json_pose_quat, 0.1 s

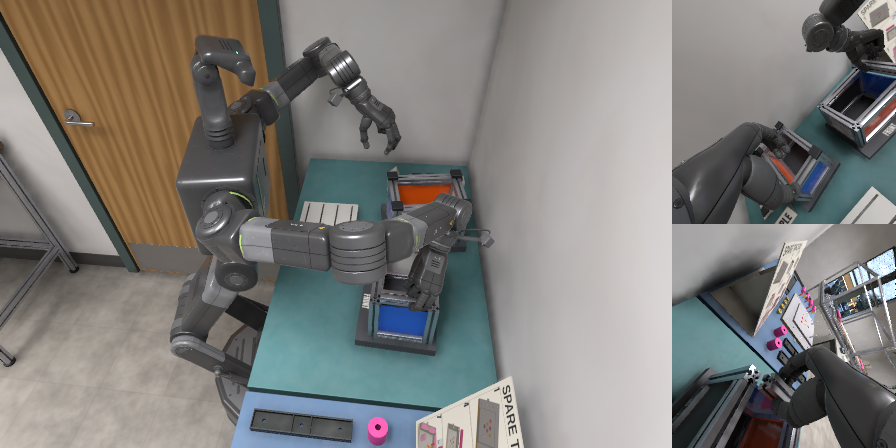R 428 -293 1054, -32 7 -94, -23 -97 1, 19, tips 15 29 124, 24 62 125, 6 63 126, -10 43 56, -22 41 51. L 379 99 1213, 0 0 -100, -90 43 0, 43, tips 15 -17 125, 24 -76 125, 7 -76 125, -10 -41 66, -21 -40 60. Base. Camera 231 -885 1904, 2 71 -70, 100 -6 -3
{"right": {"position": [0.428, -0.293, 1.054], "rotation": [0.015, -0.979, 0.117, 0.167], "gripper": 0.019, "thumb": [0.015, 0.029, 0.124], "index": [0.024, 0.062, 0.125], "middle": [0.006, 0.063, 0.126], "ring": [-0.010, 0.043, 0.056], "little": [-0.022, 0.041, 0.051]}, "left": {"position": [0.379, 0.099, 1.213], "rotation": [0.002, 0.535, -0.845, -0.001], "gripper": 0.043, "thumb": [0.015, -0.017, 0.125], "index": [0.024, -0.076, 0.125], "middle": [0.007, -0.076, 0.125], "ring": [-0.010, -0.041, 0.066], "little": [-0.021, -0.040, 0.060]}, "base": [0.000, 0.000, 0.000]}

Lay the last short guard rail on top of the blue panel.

{"right": {"position": [0.428, -0.294, 1.051], "rotation": [0.001, -0.978, 0.119, 0.172], "gripper": 0.004, "thumb": [0.018, 0.052, 0.116], "index": [0.021, 0.050, 0.121], "middle": [0.005, 0.051, 0.120], "little": [-0.021, 0.041, 0.051]}, "left": {"position": [0.379, 0.099, 1.212], "gripper": 0.044}}
